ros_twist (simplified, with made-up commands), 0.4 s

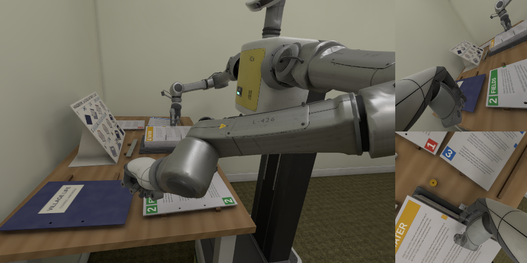R 389 -404 838, 9 81 -58, -6 -58 -81, 25, tips 16 35 133, 26 76 135, 7 76 135, -11 45 66. L 508 324 872, 23 -29 -93, -57 73 -37, 0, tips 22 -47 87, 19 -51 134, 6 -47 80, -11 -43 72. Base. Camera 458 752 1180, -18 -93 -31, -98 17 6

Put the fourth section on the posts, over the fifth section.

right_twist: {linear: {x: 0.001, y: -0.021, z: -0.009}, angular: {x: -0.35, y: 0.04, z: -0.01}}
right_gripper: {position: 0.029}
right_thumb: {thumb_x: 0.000, thumb_y: -0.004, thumb_z: 0.001}
right_index: {index_x: 0.000, index_y: 0.003, index_z: 0.000}
right_middle: {middle_x: 0.000, middle_y: 0.000, middle_z: 0.000}
right_ring: {ring_x: 0.000, ring_y: -0.002, ring_z: 0.007}
left_twist: {linear: {x: 0.000, y: 0.000, z: 0.000}, angular: {x: 0.00, y: 0.00, z: 0.00}}
left_gripper: {position: 0.000}
left_thumb: {thumb_x: 0.000, thumb_y: 0.000, thumb_z: 0.000}
left_index: {index_x: 0.000, index_y: 0.000, index_z: 0.000}
left_middle: {middle_x: 0.000, middle_y: 0.000, middle_z: 0.000}
left_ring: {ring_x: 0.000, ring_y: 0.000, ring_z: 0.000}
cmd_vel: {linear: {x: 0.000, y: 0.000}, angular: {z: 0.000}}
